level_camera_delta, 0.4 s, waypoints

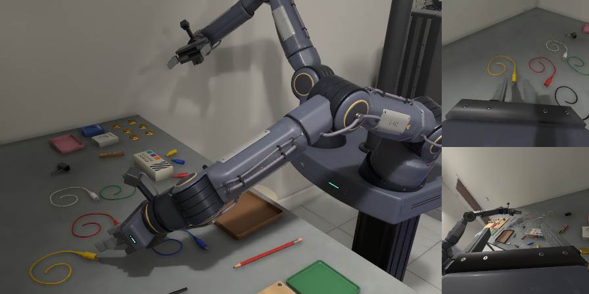R -105 294 1284, -18 7 -98, -89 41 20, 110. L -208 493 630, -78 57 24, 30 1 95, 33. Camera 553, 1 42 91, 100 -2 0

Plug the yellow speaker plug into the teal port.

R500500500500500500500 L471536507
